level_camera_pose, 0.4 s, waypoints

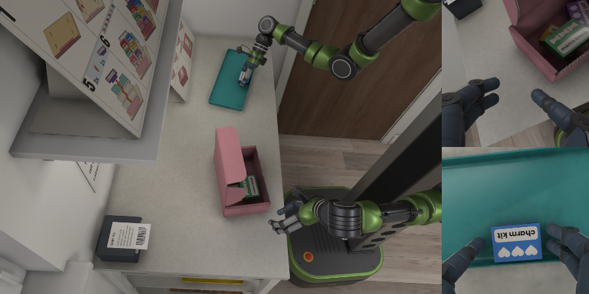R 170 997 1039, -25 96 7, 25 0 97, 79, tips 0 -48 145, 12 48 146, -12 48 147. L 233 908 354, -64 77 7, 47 32 82, 41, tips 0 29 146, 12 -28 147, -12 -29 147. Base. Camera 1823, 6 83 55, 100 -7 0
R542749510475596507525500597079t500500500i500500500m500500500 L558727339436577507547532582041t500500500i500500500m500500500 B500500500

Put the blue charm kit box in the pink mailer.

R542749510475596507525500597068t500506500i500495500m500495500 L558727338436577507547532582040 B500499500
